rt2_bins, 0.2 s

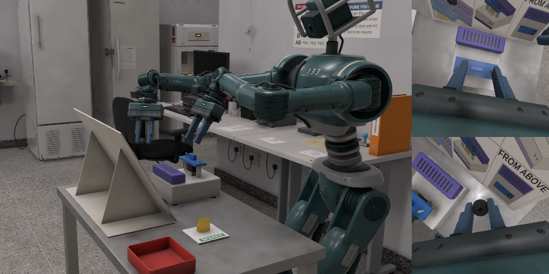R 641 -87 159, 16 40 -90, 93 -37 0, 26. L 497 17 183, 50 14 -86, 27 -96 1, 46. Base. Camera 820 1393 503, -25 -94 -22, -97 25 1

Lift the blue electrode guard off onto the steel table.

0 128 128 128 128 128 128 212 129 129 111 128 128 128 150 128 128 128
